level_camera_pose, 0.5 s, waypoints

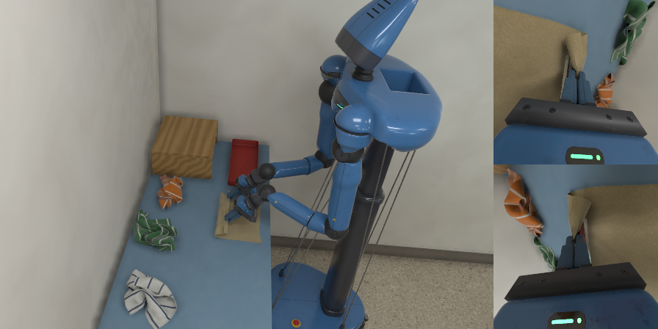R 39 1349 1588, -69 72 1, 72 69 -1, 6. L 34 1349 1439, -69 72 2, -72 -69 2, 6. Base. Camera 2245, 5 59 81, 100 -9 0
R510837647431572501572569499006 L509837610431572502428431502006 B500500500

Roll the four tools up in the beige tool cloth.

R511840647428569502569572499005 L510840610428569502431428502004 B499500500
